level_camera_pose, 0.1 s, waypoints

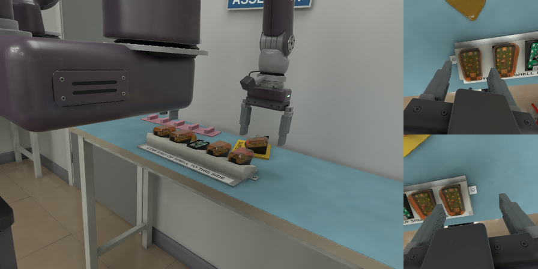R 170 186 637, -1 100 0, 79 0 -61, 94. L -94 196 839, 1 100 0, 55 0 -83, 63. Base. Camera 302, 2 30 96, 100 -8 0
R542546409499600500579500439094 L476549460501600500555500417063 B500500500

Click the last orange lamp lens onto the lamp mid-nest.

R542547409500600500579500438094 L478549462501600500541500409067 B501500500
